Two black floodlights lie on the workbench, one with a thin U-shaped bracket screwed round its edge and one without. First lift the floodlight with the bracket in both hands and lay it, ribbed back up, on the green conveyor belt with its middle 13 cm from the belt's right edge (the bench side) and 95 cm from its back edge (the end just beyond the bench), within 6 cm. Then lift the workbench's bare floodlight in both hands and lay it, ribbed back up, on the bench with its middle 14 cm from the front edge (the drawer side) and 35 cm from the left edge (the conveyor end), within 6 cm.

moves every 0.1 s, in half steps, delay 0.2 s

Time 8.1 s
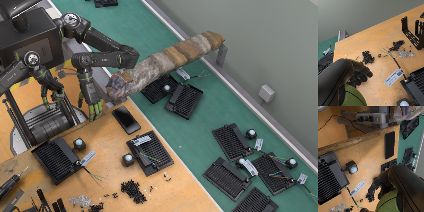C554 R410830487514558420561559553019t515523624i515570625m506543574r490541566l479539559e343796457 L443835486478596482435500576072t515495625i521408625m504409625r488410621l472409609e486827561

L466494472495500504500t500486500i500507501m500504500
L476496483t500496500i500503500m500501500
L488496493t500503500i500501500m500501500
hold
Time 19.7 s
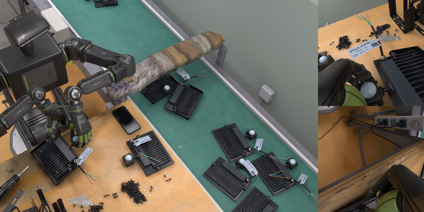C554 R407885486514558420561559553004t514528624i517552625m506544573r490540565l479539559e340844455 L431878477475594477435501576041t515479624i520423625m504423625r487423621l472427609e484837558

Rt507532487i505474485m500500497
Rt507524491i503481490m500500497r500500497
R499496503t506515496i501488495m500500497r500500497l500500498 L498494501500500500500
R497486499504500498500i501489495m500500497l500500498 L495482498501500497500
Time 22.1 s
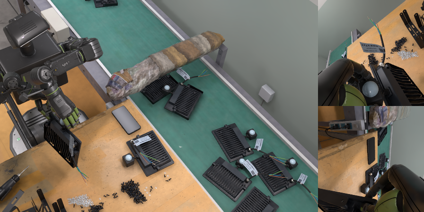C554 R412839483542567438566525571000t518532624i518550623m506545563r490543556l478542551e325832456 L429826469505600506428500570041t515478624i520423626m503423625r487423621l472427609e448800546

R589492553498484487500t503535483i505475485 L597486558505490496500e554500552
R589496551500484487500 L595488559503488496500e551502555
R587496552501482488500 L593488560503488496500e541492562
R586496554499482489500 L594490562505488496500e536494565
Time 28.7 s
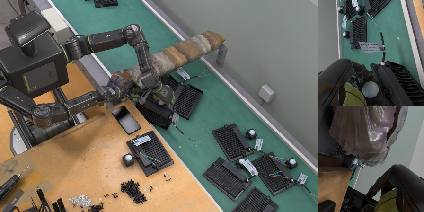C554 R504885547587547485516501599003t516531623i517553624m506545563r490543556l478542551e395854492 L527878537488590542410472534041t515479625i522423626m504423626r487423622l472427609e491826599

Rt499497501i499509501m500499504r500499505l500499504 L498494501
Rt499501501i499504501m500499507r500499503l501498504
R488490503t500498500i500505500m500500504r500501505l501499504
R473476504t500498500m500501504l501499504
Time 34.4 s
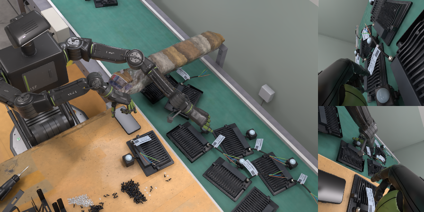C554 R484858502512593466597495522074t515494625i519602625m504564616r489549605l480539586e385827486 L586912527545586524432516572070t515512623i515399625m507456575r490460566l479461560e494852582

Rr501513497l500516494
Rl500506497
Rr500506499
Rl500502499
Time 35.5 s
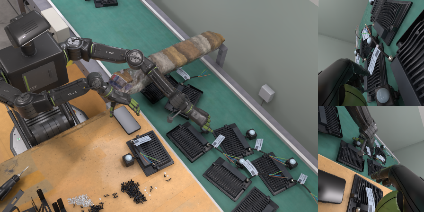C554 R484858502512593466598495521096t515488623i521604625m504606626r488607622l472604602e385827486 L586912527545586523433516572070t515512623i515399625m507456575r490460566l479461560e494852582

R500496478509518500500t500504500i500491500m500489500r500489500l501490504e502492508 L474438501500518504500t500488500i500510500
R500498473513522500500t500503500i500497500m500496500r500496500e504502505 L467426500500522504500t500486500i500512500
R500500467514524498500i500496500m500495500r500496500e502504499 L460420499498526505500t500485500i500512500
R500500462516526497500t500503500i500501500m500500499r500497500 L454422496499528507500t500488500i500511500
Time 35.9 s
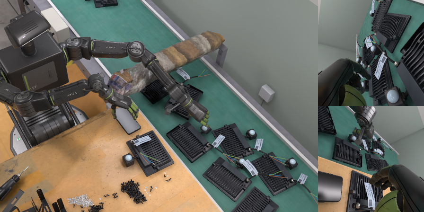C554 R485858498508596472599494509070t515505625i521589626m504591626r488591622l472592608e385825486 L581901527546587518441515579043t515493624i515413626m507456575r490460566l479461560e495846590

R501500464516528497500t501513500i500495500m500497500 L447430492499532507500t500495500i500507500
R501498466516528497500t500504500i500498500m500499500 L443438487500534509500t500494499i500509499m500500498r500500499l500500499
R501498466513528496500t501513499i500492500m500495500 L442442486502534508500t500499500i500504500m500500499r500499500l501500500
R501500464513528494500t500493500i500501500m500499500 L439446483502534508500t500498500i500503500r500499500
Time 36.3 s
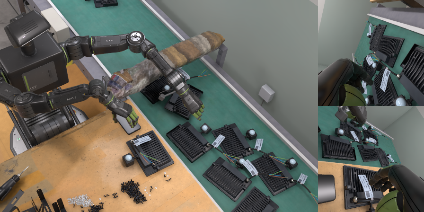C554 R485859491505598482599492488060t515512625i521586626m504589625r488588622l473589609e385826486 L571885525545589506460514591024t515480624i515426626m507456575r490460566l479461560e494840602

R499500465514528493500m500499500 L437450484502534508500t500493499i500508499r500500499
R499498465514528493500 L438452481503536510500t501479495i502521494m500500497r500500497l500500498
R499498465514528491500 L437456479503536510500t500496499i500504499m500500501r500501500l500500499
R500500467514526491500 L437460479502536508500t499506502i499493502r500500501l500500501e499488494
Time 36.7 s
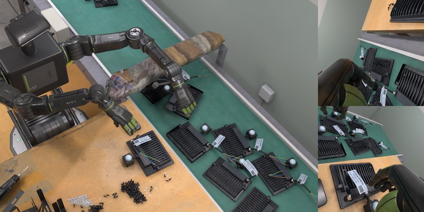C554 R486859483507599493594491466062t515509625i521585626m504586625r488588622l473589609e385827485 L558874521541591496484511598015t515474624i516433625m507456573r490459566l479461560e494839607

R499500465511526490500 L437464479503536507500t499512503l500500501e499486489
R499500465511528490500 L439468478503534507500l500500501e502490481
R500500467513528489500 L440470478503534507500e502492477
R500502467510528489500 L440476478506536508500e499488474
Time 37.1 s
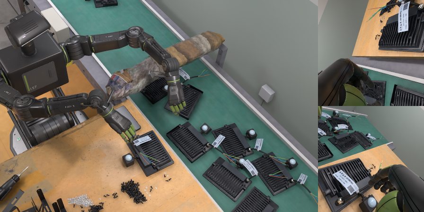C554 R487860476513599500584489447064t515507625i521586626m504586625r488588622l473589609e384828484 L544866516533593488511509599016t515475624i515432626m507456574r490460566l479461560e493836606

R497500466510528489500 L442480477505536506500e501490469
R496502469510528489500 L441484475505534506500
R498506468509528487500 L441488475507534505500
R499510470507526488500 L441492475506536504500
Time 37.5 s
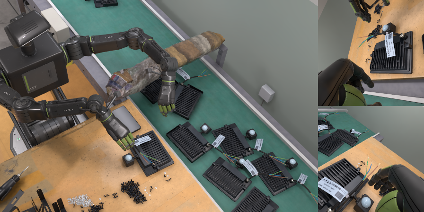C554 R487860469522598505570489429064t515507625i521586626m504586625r488588622l473589609e383829482 L532862510525595483537507593018t515476624i515431626m507456574r490460566l479461560e493834601

R498512472506524488500 L443498474506536504500
R498516477506520488500 L444504471506534504500
R497522479506518490500 L444506471508534503500
R498536486504514494500 L444510471508534503500e495494452
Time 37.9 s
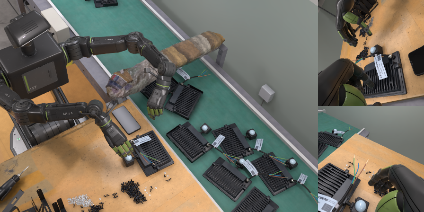C554 R488863462531595506554487417064t515507625i521586626m504586625r488588622l473589609e383831481 L519861505517597482560504580018t515476624i515431626m507456574r490460566l479461560e493833593

R498546492500508496500 L444512471508534503500
R496540497 L448514474507532501500
R496528500 L453518476505528502500
R496512502 L461528479503520501500
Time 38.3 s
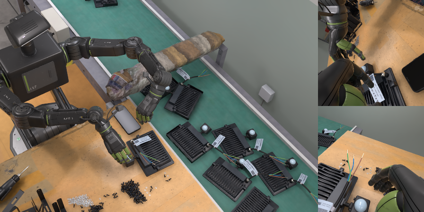C554 R488872459536593505546487412064t515507625i521586626m504586625r488588622l473589609e382835478 L508864498511598484579501562018t515476624i515431626m507456574r490460566l479461560e492833583

L467538482502510499500
R498498501 L477536489502504499500
L486526493
L494512496
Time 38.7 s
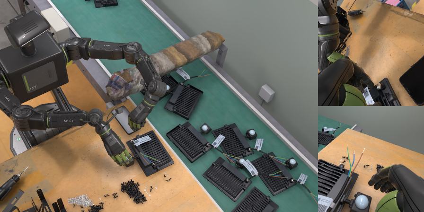C554 R488875459536593505546487412064t515507625i521586626m504586625r488588622l473589609e382837477 L500871494509598485586500551018t515476624i515431626m507456574r490460566l479461560e491835577

hold
hold
L496496502
hold
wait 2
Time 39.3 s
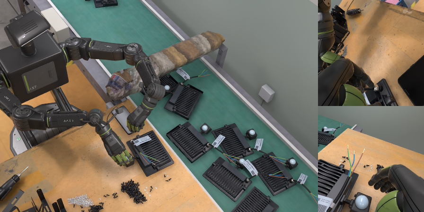C554 R488875459536593505546487412064t515507625i521586626m504586625r488588622l473589609e382837477 L499874493509599485586500551018t515476624i515431626m507456574r490460566l479461560e492837577

hold
R496496500 L497496499
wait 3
R500508500 L498510501500502500500
R504518500 L499522503e501506502
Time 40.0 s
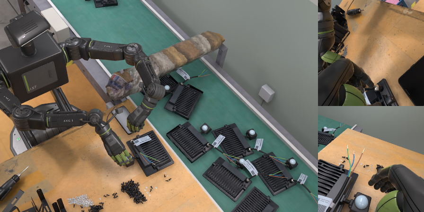C554 R488874459536593505546487412064t515507625i521586626m504586625r488588622l473589609e382837477 L499873493509598485586500551018t515476624i515431626m507456574r490460566l479461560e492837577

R507528501 L502534504e503510505
R507532501500502500500e512532507 L502538504
R506534499 L501538502
R504534500 L500536500
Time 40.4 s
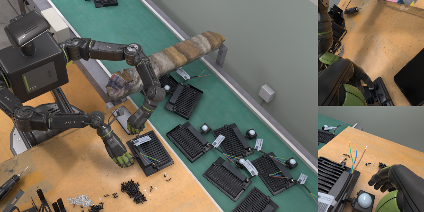C554 R489879459536593505546487412064t515507625i521586626m504586625r488588622l473589609e383840478 L499879493508599485586500550018t515476624i515431626m507456574r490460566l479461560e492838578

R503528501 L499528498
R501520502 L499520498
R501510502 L497508499
L498502501
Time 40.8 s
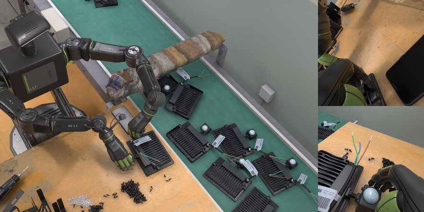C554 R491887459536593505545487412064t515507625i521586626m504586625r488588622l473589609e385845479 L500887493508599485586500550018t515476624i515431626m507456574r490460566l479461560e493842578

hold
Rt500503500i500497500m500495500r500496500l500495500 Lt500494500i500507500
hold
Ri500497500m500495500r500496500 Li500508499
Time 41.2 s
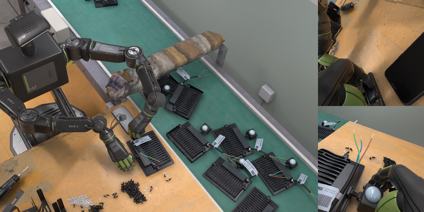C554 R491888459536593504545487412064t515507625i521586626m504586625r488588622l473589609e385846479 L500888493508599485586500550018t515476624i515431626m507456574r490460566l479461560e493843578

Rt500503500i500496500m500495500r500495500l499496500 Lt500496500i501508499
Rt500503500i500496500m500495500r500495500l499495500 Lt500496500i501507500
Rt500503500i500496500m500495500r500495500l500495500 Lt500496500
Rt500504500i500495500m500499500r500495500l500495500 Lt500496500i501505500
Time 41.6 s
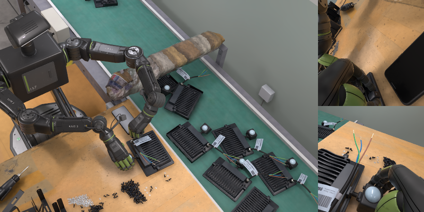C554 R491888459536593504545487412055t515510625i521582626m504580625r488582622l472582609e385846479 L500888493508599485586500550007t515470624i516440625m507456574r490460566l479461560e493843578

Ri500495500r500495500l500495500 Lt500494498i501508497
R496498502t500504500i500494500r500495500l500495500 Lt502480493i504521491m500500497r500500498l500500498
Rt500505500i500500499r500500499l500495500 Lt504467485i507532482r500500497
Rt500505500l500495500 Lt504463482i506534480m500500497l501500497
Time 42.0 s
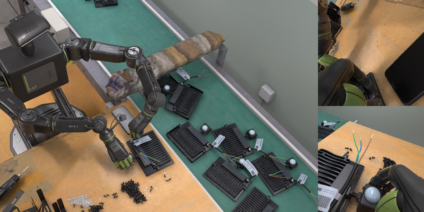C554 R491888459536593504545487412048t515514625i521577626m504578626r488576622l472576609e385846479 L500888493508599485586500550004t515468625i516443626m507456574r490460566l479461560e493843578

Rt500507499i500494499m500497499r500499500l500498500 Li504534480m500500497r500500497
Rt501520496i500485498m500493499r500498500 Lm500500497r500500497l501499497
Rt503533490i500478496m500490498r500496500 Lt504470487i505528486m500500497
Rt503537487i499478494m500490497r500495499 Lt503477491i504521490m500500497r500500497l500500498
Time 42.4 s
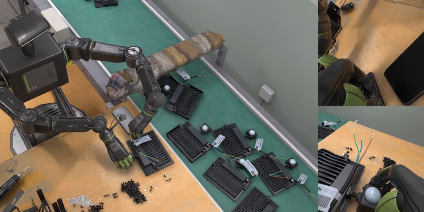C554 R491888459536593504545487412044t515518625i521576625m504577625r488576622l472571609e385846479 L500888493508599485586500550002t515467624i517445625m507456570r490460562l479461557e493843578

Rt503538487i499476494m500489497r500495499l500499500 Lt504474489i505525488m500500497l500500498
Rr500495499 Lt504470487i506528485m500500497r500499497l500500498
Lt505467485i507531483m500500497l500499498
Rt503532490i499478495m500490498 Lt505464482i507534480m500500497r499499498l500499498
R497496499 L497494499r499499498
R497484499 L497484499m500499498l500499499
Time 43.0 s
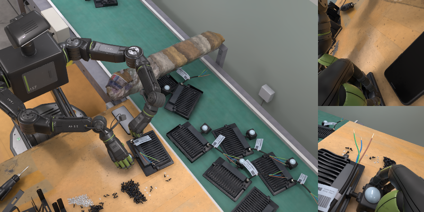C554 R491888459536593505545487412041t515519624i521575626m504576625r487575621l472571609e385846479 L500888493508599485586500550002t515467624i516444625m507456565r491459558l479460553e493843578

R497468499t503534489m500490497 L496468500t504471487i505528485r500499499l500499499
R494450501t503538487i500476494m500489497r501495499 L494450501r500498499
R490440503 L487438502t505467485i506531483e494468496
R471442500i499475493 L470438503t505463482i507534480
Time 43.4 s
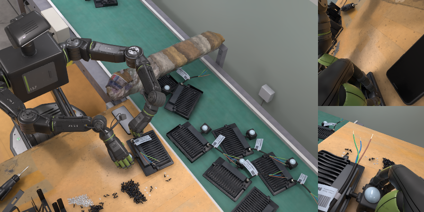C554 R491885459536593505545487412041t515519624i521575626m504576626r487574621l472571609e385845479 L500885493508599485586500550002t515467624i517444625m507455563r490458556l478458551e493842578

R452452501499500498500 L452448501
R432466502e439476452 L431464500
R416478500e426478447 L414476501
R404488504e417484447 L404484504
